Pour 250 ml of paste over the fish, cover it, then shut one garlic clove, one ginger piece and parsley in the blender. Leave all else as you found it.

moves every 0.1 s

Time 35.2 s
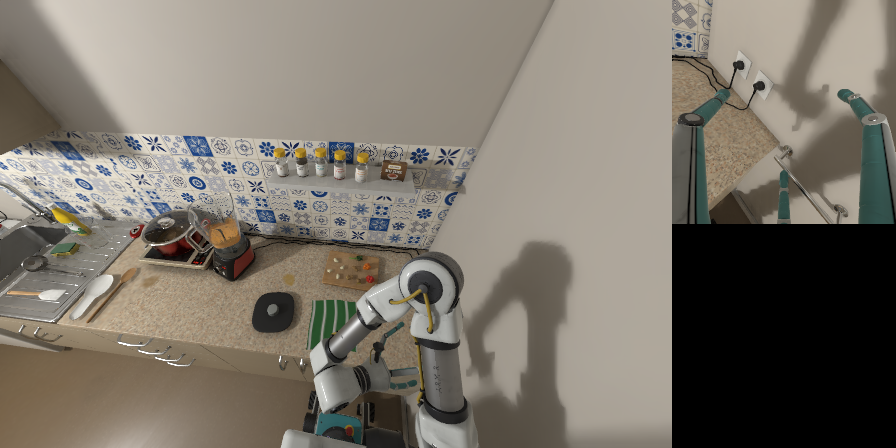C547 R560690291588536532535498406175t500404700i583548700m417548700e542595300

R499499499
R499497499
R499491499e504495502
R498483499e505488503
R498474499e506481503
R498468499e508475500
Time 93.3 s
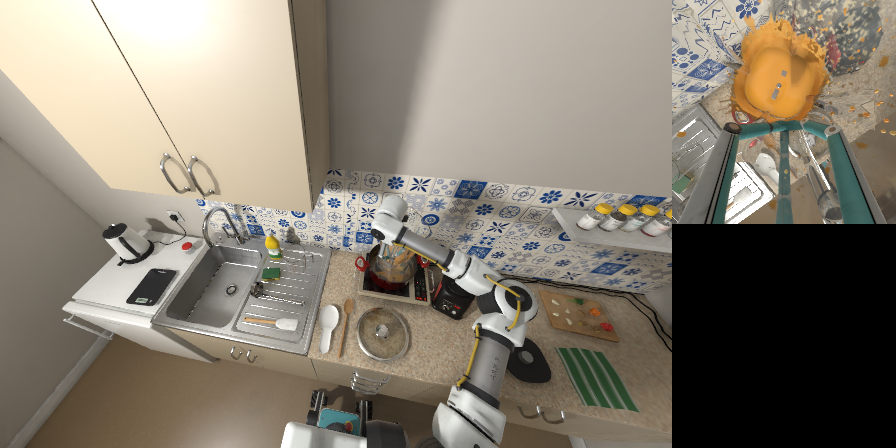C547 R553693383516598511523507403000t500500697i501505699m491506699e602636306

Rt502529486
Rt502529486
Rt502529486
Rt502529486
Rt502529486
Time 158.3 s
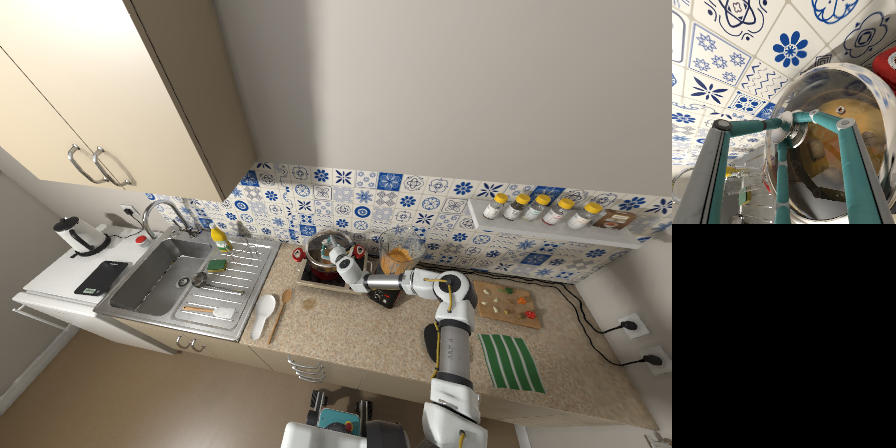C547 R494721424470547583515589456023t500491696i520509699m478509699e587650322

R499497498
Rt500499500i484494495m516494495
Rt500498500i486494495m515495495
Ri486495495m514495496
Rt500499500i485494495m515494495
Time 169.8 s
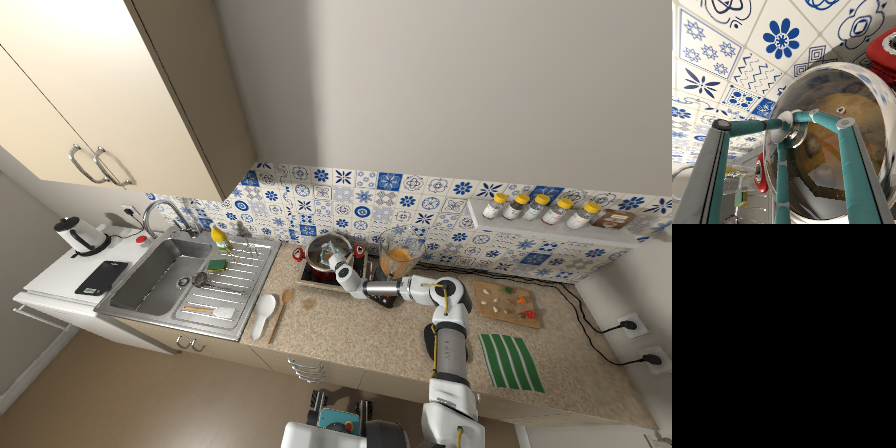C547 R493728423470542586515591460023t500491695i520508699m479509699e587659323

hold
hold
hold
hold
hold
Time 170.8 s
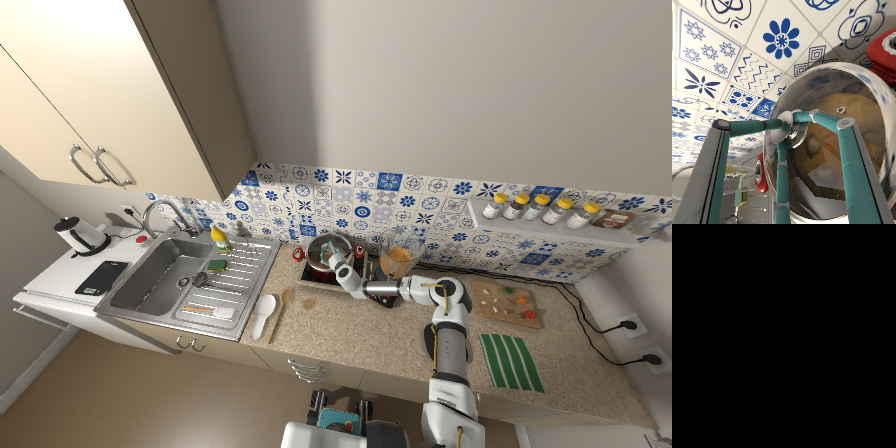C547 R493728423470542586515591460023t500491695i520508699m479509699e587659323

hold
hold
hold
hold
hold
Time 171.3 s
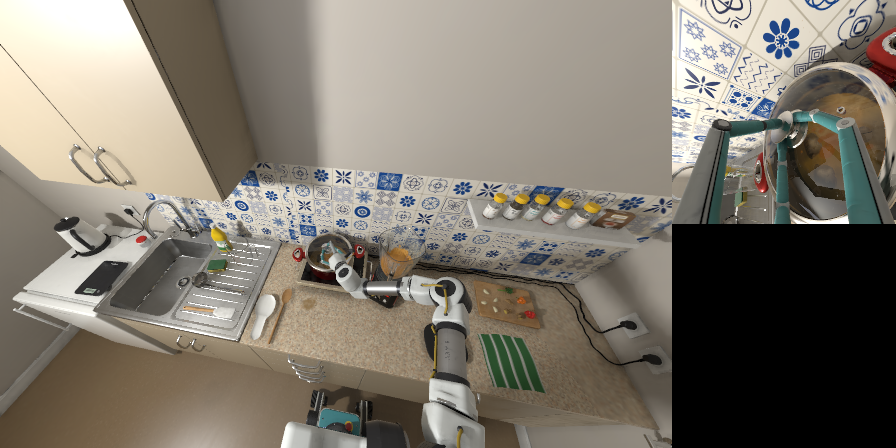C547 R493728423470542586515591460023t500491695i520508699m479509699e587659323

hold
hold
hold
hold
hold
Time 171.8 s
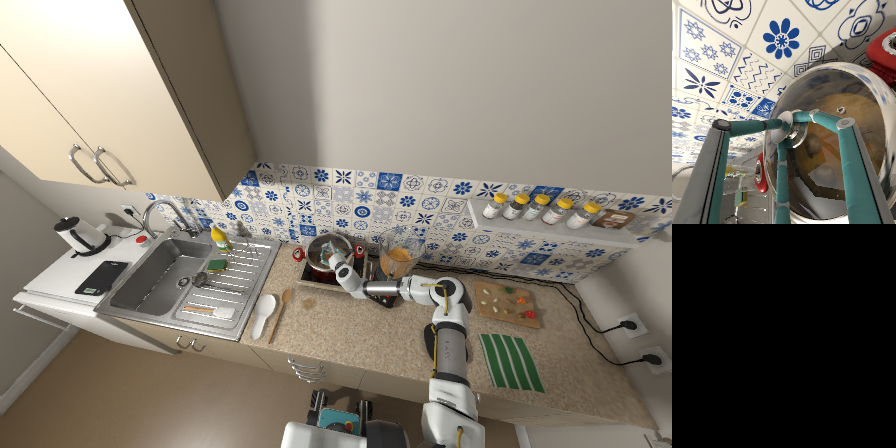C547 R493728423470542586515591460023t500491695i520508699m479509699e587659323

hold
hold
hold
hold
hold
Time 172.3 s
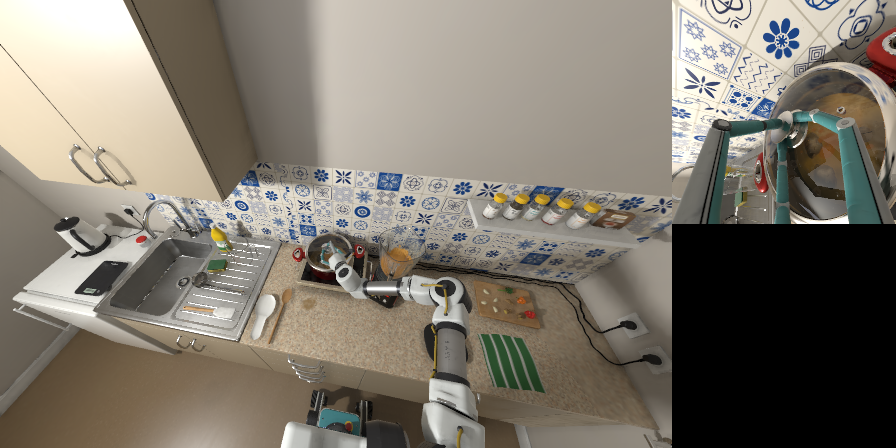C547 R493728423470542586515591460023t500491695i520508699m479509699e587659323

hold
hold
hold
hold
hold
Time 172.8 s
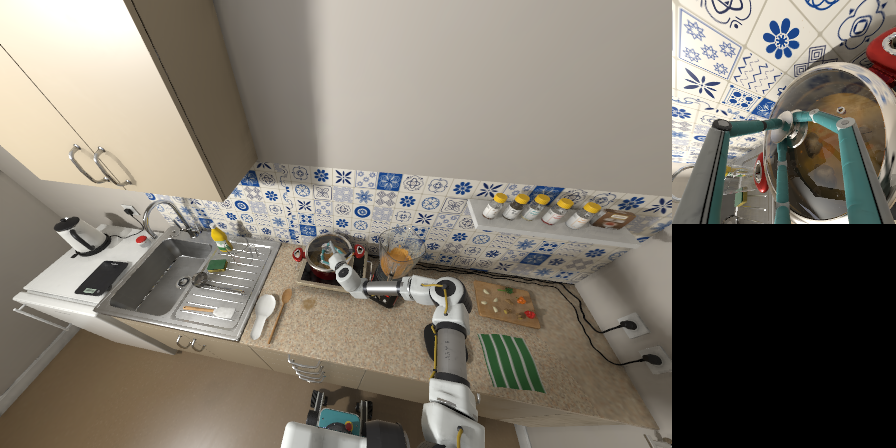C547 R493728423470542586515591460023t500491695i520508699m479509699e587659323

hold
hold
hold
hold
hold
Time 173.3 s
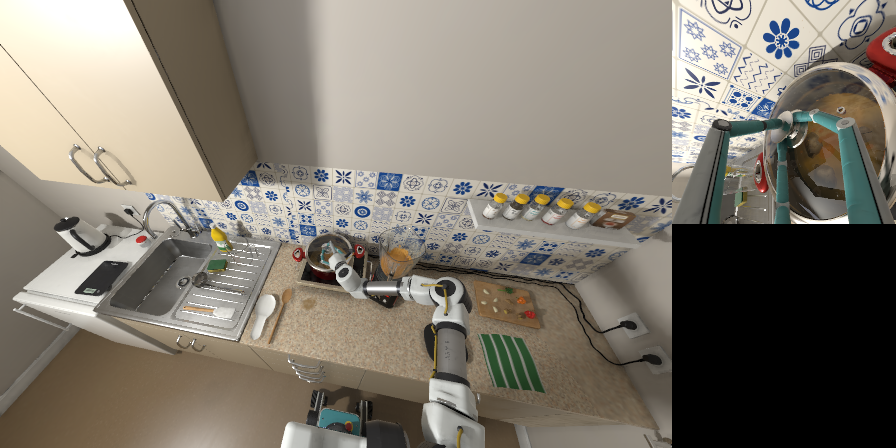C547 R493728423470542586515591460023t500491695i520508699m479509699e587659323

hold
hold
hold
hold
hold
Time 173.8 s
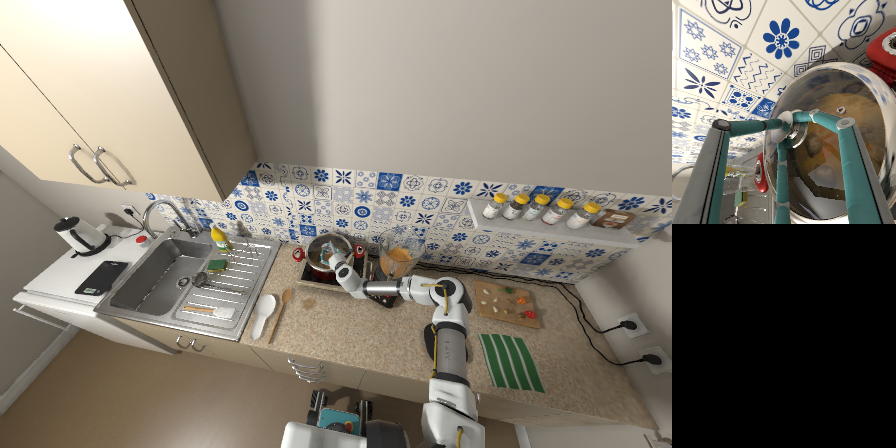C547 R493728423470542586515591460023t500491695i520508699m479509699e587659323

hold
hold
hold
hold
hold
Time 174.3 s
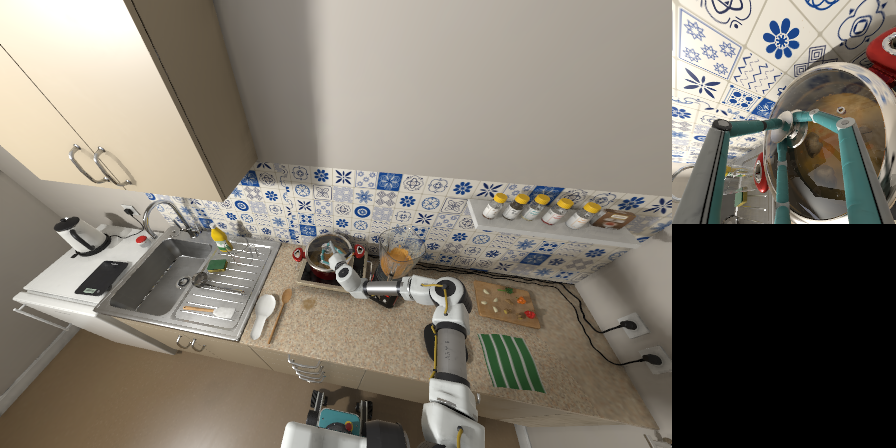C547 R493728423470542586515591460023t500491695i520508699m479509699e587659323

hold
hold
hold
hold
hold
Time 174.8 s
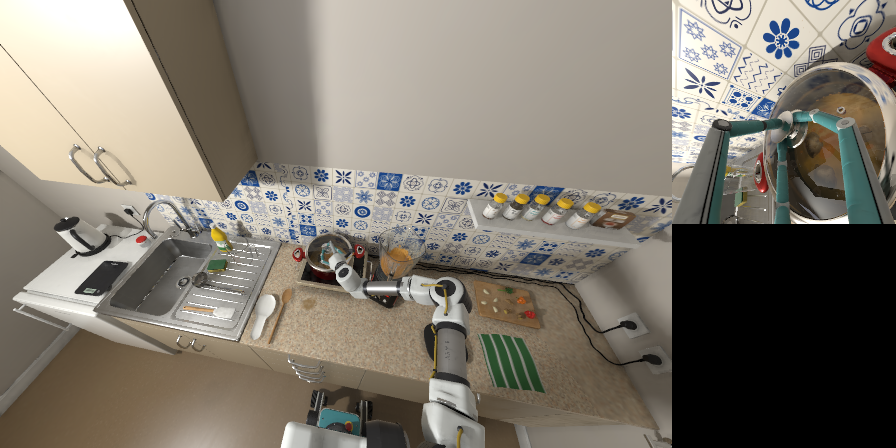C547 R493728423470542586515591460023t500491695i520508699m479509699e587659323

hold
hold
hold
hold
hold
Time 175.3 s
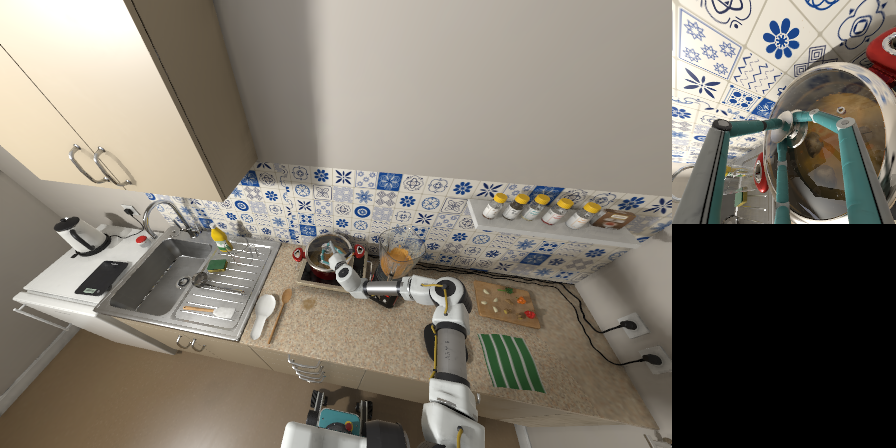C547 R493728423470542586515591460023t500491695i520508699m479509699e587659323

hold
hold
hold
hold
hold
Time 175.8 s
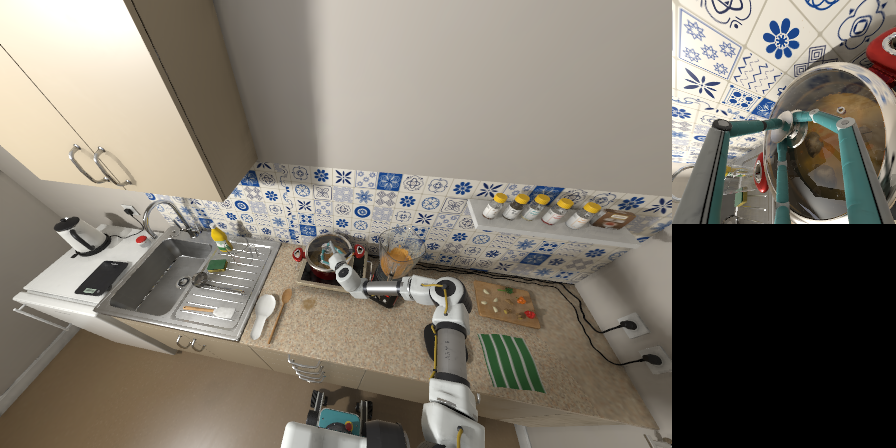C547 R493728423470542586515591460023t500491695i520508699m479509699e587659323

hold
hold
hold
hold
hold
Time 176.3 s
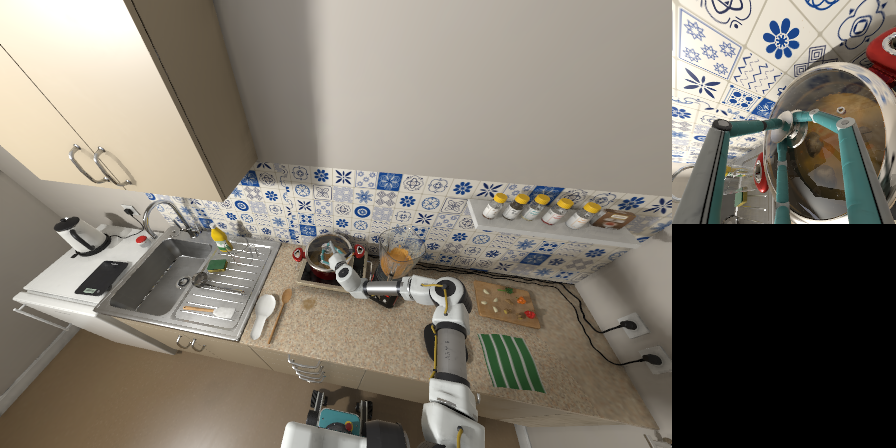C547 R493728423470542586515591460023t500491695i520508699m479509699e587659323

hold
Rt500502499
hold
hold
Rm520501496
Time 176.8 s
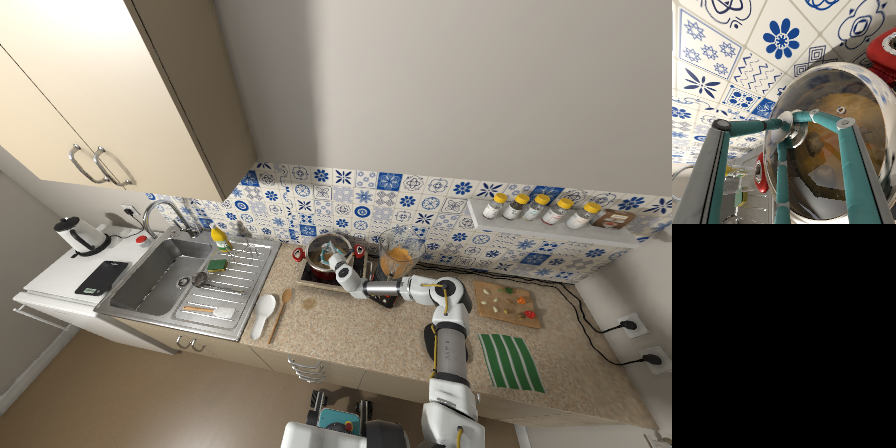C547 R493728423470542586515591460022t500492695i520508699m479509699e587659323

hold
hold
Ri482493494
Rt500501500
hold
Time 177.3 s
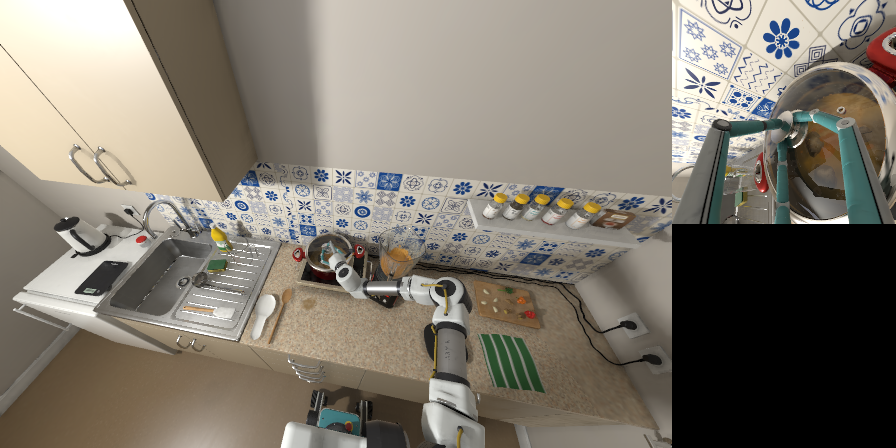C547 R493728423470542586515591460022t500492695i520508699m479509699e587659323

hold
hold
hold
hold
hold
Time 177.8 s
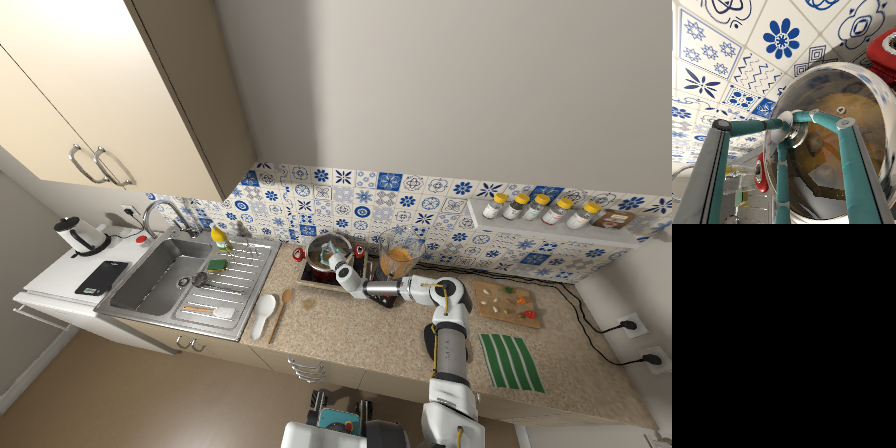C547 R493728423470542586515591460023t500491695i520508699m479509699e587659323

hold
hold
hold
hold
hold
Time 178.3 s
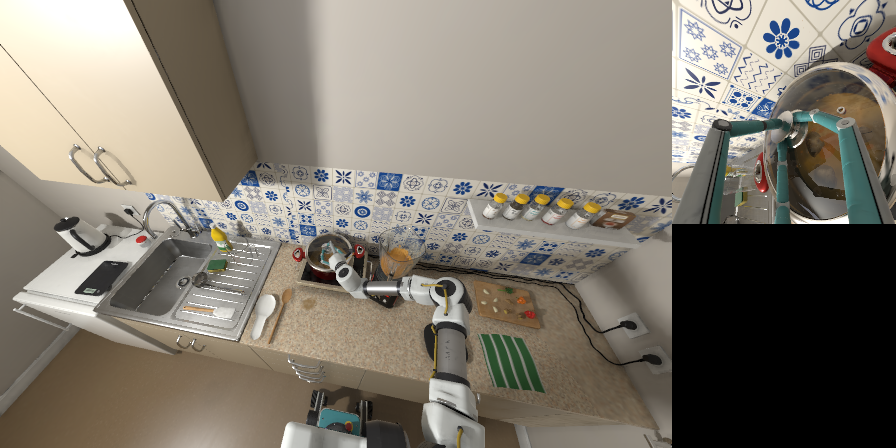C547 R493728423470542586515591460023t500491695i520508699m479509699e587659323

hold
hold
hold
hold
hold
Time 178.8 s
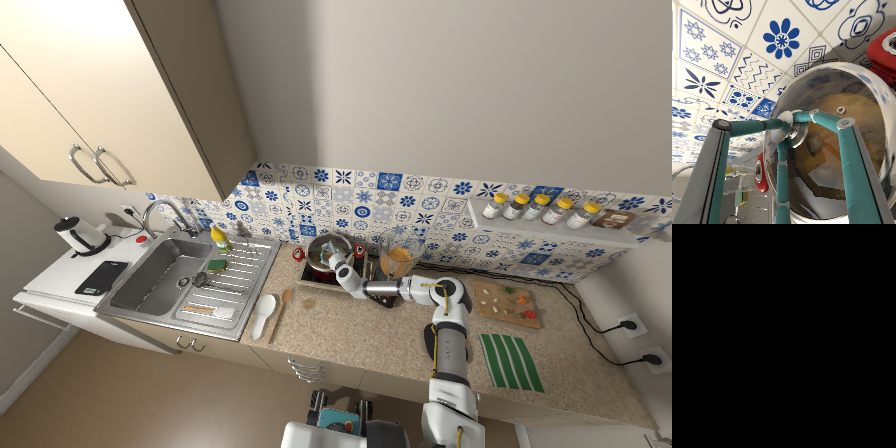C547 R493728423470542586515591460023t500491695i520508699m479509699e587659323

hold
hold
hold
hold
hold
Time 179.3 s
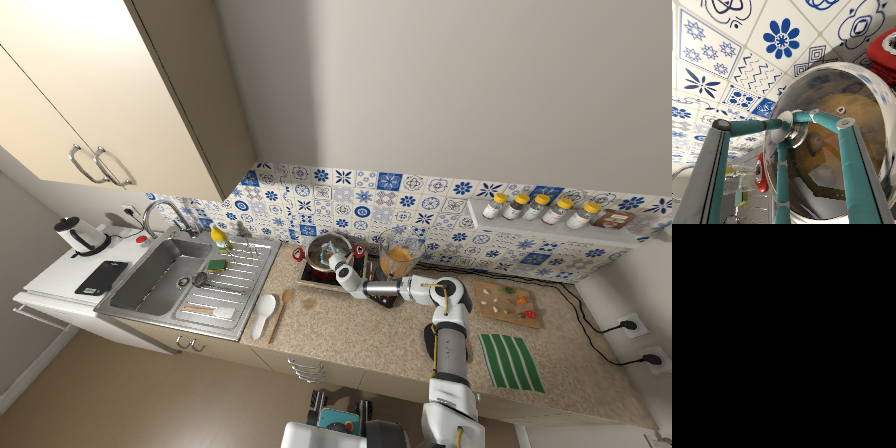C547 R493728423470542586515591460023t500491695i520508699m479509699e587659323

hold
hold
hold
hold
hold
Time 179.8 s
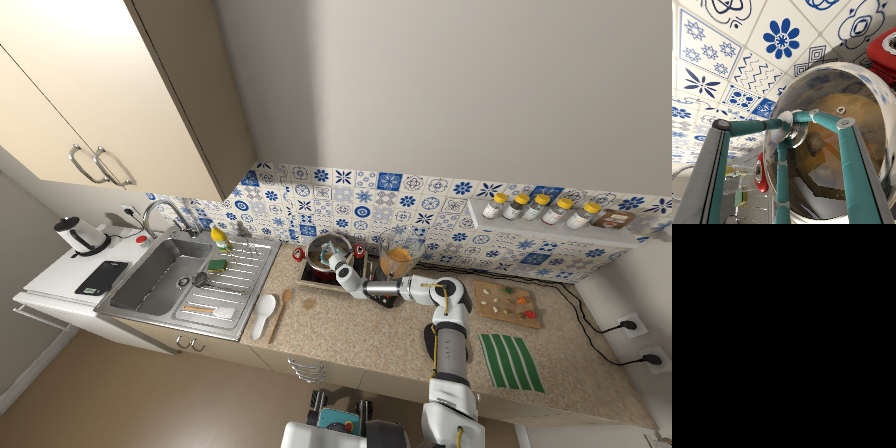C547 R493728423470542586515591460023t500491695i520508699m479509699e587659323

hold
hold
hold
hold
hold
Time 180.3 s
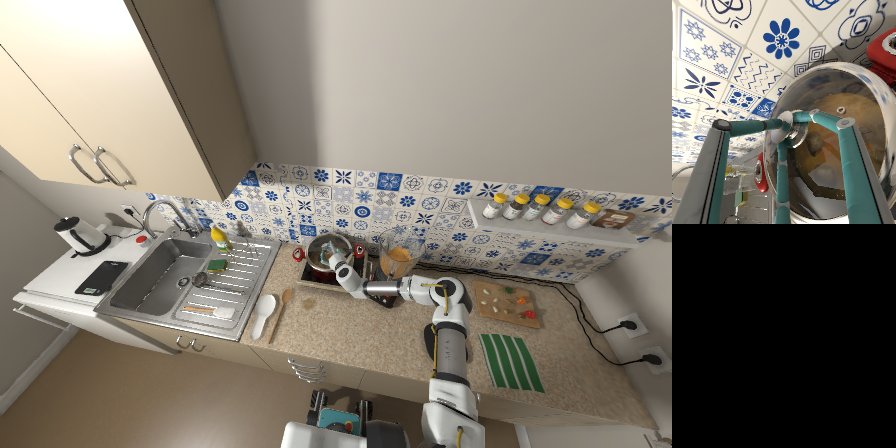C547 R493728423470542586515591460023t500491695i520508699m479509699e587659323

R499499499i486495496m514498497
R499497499t500501500i495498499m506500499
R499496499t500499500i501500500m499500500
R499496499i501500500m499501500
R499496499t500497500i501500500m499500500
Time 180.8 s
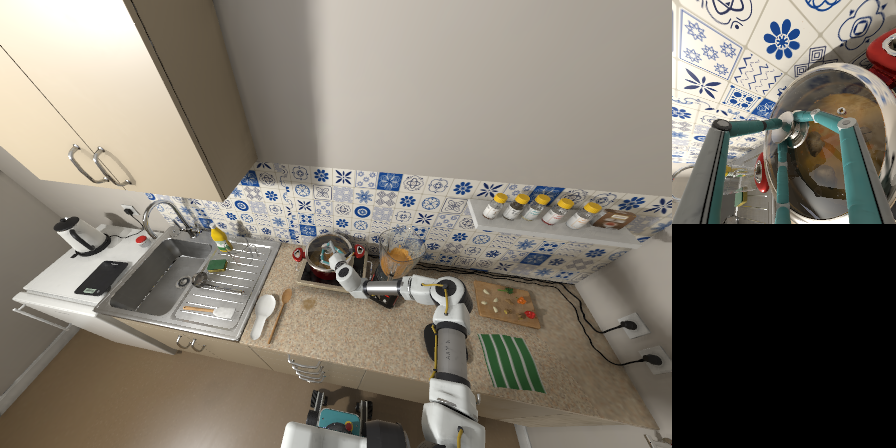C547 R493727423470543585515590460026t500491695i522510700m477511699e587659322

R500496497t500497500i502500499m499500499
R502494489t500493501i504501500m497501500
R506489479t500483503i509506500m491505500
R512478469499501500500t500482504i508507500m490507500
R517466463496503499500t500486503i504505500m494506500
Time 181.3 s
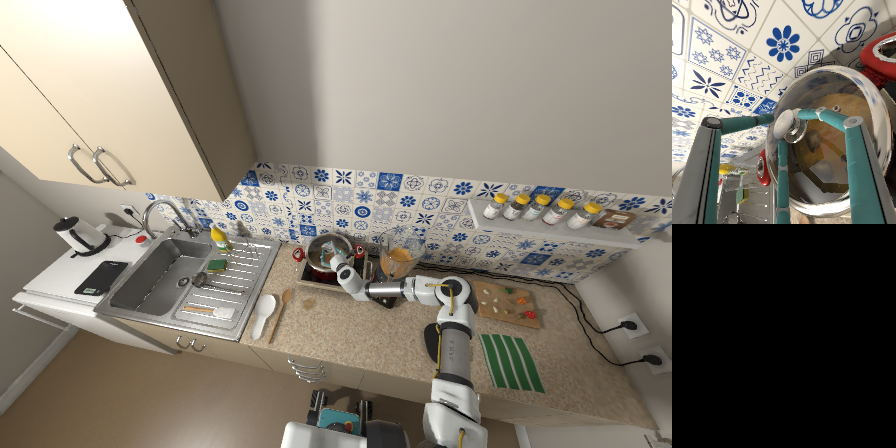C547 R495724418470543585515590460052t500473698i530516700m468517699e591656320

R522450461493505498500t500493501m500501500e521441483
R525437460490507498500i499500500m504498500e518424477
R527428460489508497500
R529425460487509497500
R531425459487509497500
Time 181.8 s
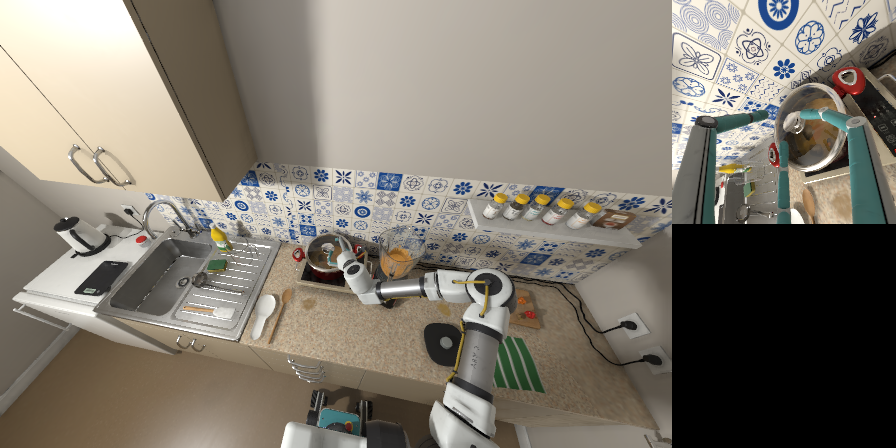C547 R506701403479553582513585449056t500466699i530517699m470517699e599627311

R534427460487510497500
R543433461488510497500
R554443463489510498500
R566458468491510499500
R575473473493510499500e549499446
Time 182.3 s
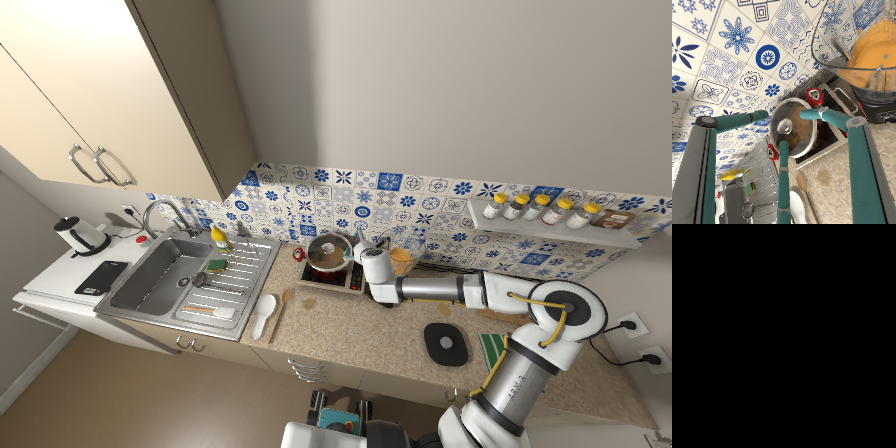C547 R527676388490565575507576435056t500466699i530517699m470517699e609602288

R581486479494510499500e554516450
R584494482495509499500e558534455
R585497483496509499500e554538454
R585498483497509499500e552544453
R585499483497509499500e546546452
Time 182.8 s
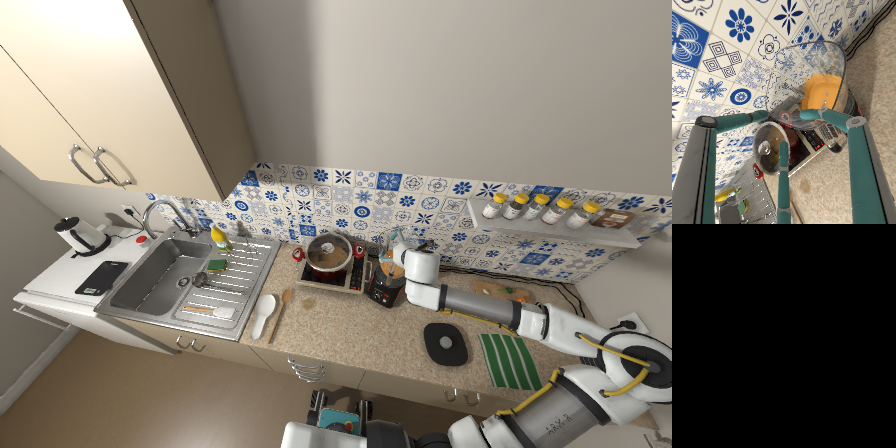C547 R561673380500570571499571430056t500466699i530517699m470517699e630613269

R585499483497509500500e539543450
R585499484497509500500
R585500484497509499500
R583506483498508499500e524547456
R580516483498508499500
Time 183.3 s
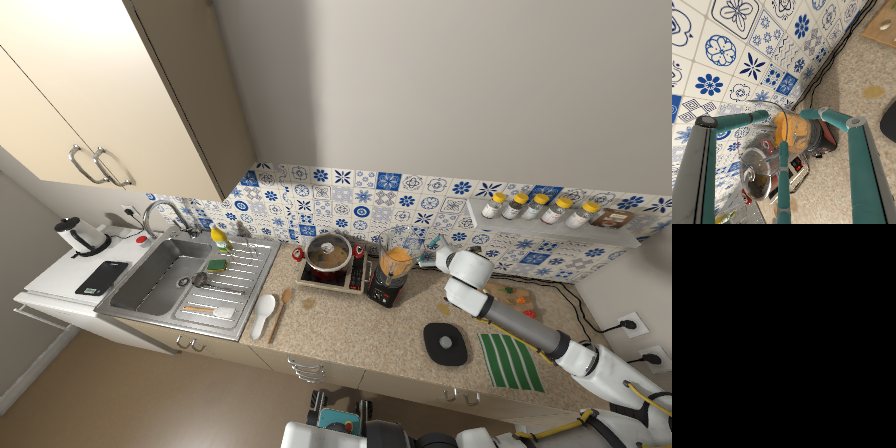C547 R596674374508573568491569428056t500466699i530517699m470517699e642630250

R570535484499507500500
R556554485499505499500
R539571487500504499500
R525581488
R516585489501501499500
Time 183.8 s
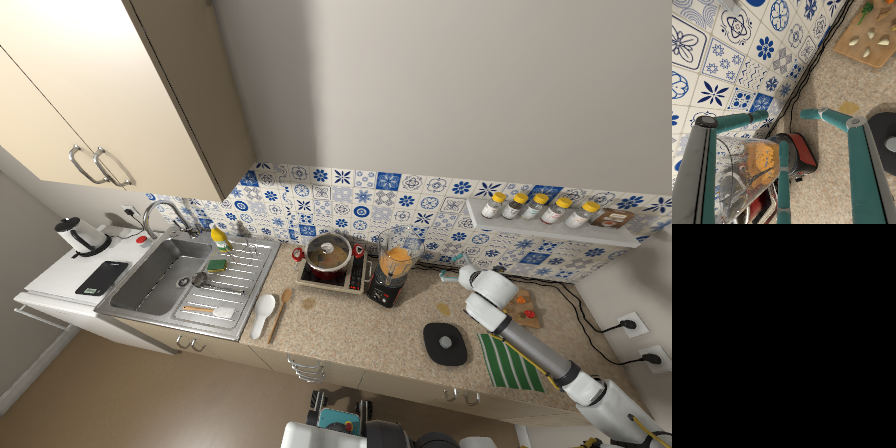C547 R619696368513574566486568428056t500466699i530517699m470517699e647649237

R512587489502500499500
R511587489
R511588490502500500500
R511587490502500500500
R511587491502500500500
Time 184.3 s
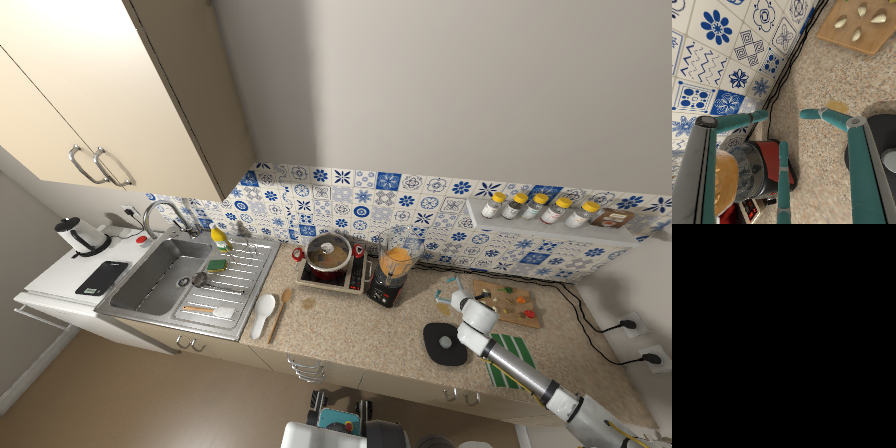C547 R624733367514572568486569429056t500466699i530517699m470517699e647660235

R510582490
R509574491502499500500
R506558492
R504542493e498516506
R501524495
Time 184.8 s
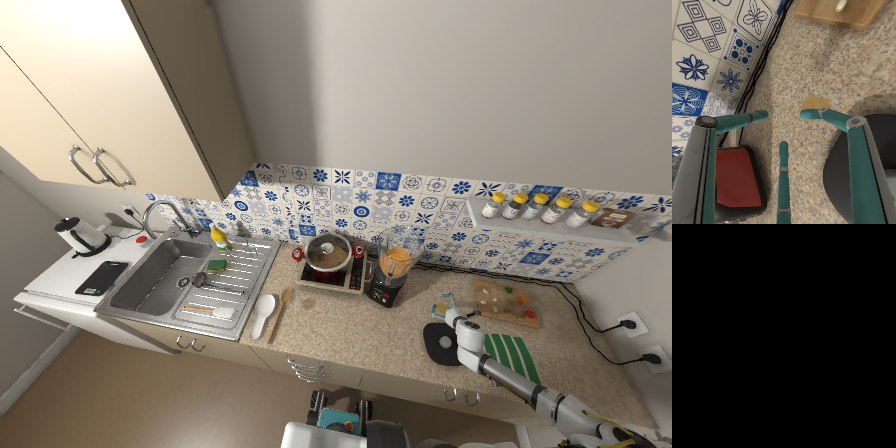C547 R629760362514571569486571431056t500466699i530517699m470517699e648664238

hold
hold
hold
R499498500
hold
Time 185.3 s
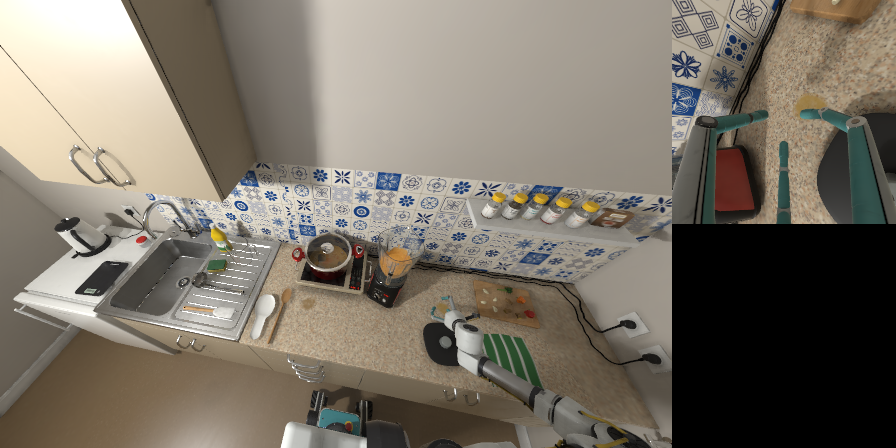C547 R629763361513571569486571431056t500466699i530517699m470517699e648666238

hold
hold
R499497500
hold
R499497500
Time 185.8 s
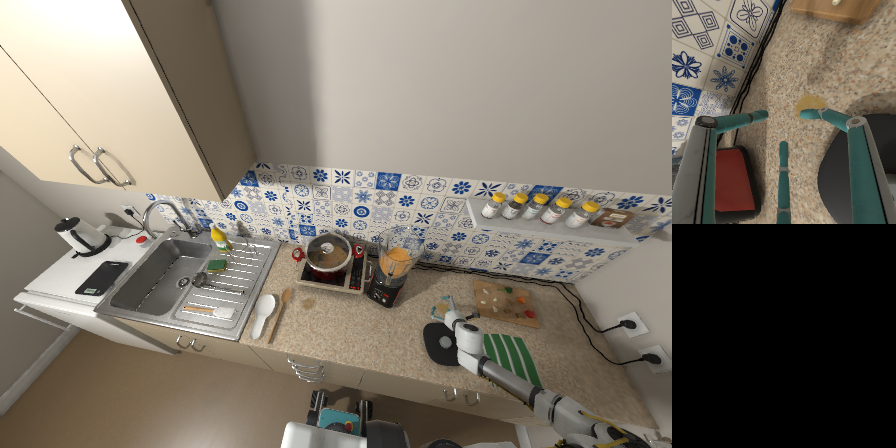C547 R629763361513571569486571431056t500466699i530517699m470517699e647665238

hold
hold
hold
hold
hold
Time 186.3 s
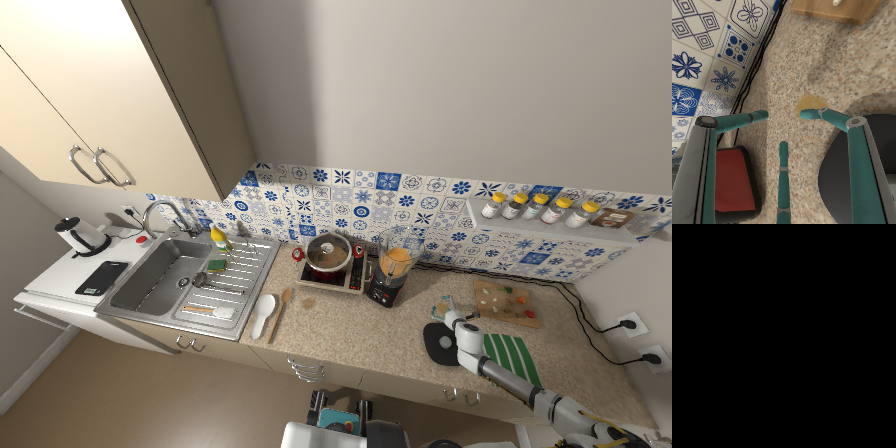C547 R629763362513571569486571431056t500466699i530517699m470517699e647665238

B500498500
B500491500
B500482499
B500471498
B500461498
